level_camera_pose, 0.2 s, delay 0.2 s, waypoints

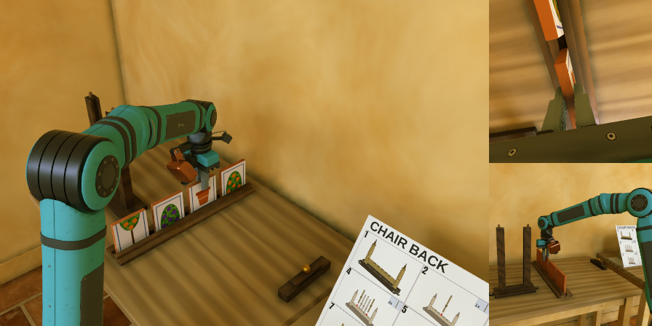R -122 812 1136, 1 100 0, 68 0 -73, 12. Camera 911, 0 55 84, 100 0 0
R470703534501600500568500427012

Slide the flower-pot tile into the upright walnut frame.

R470693534500600500567500426000
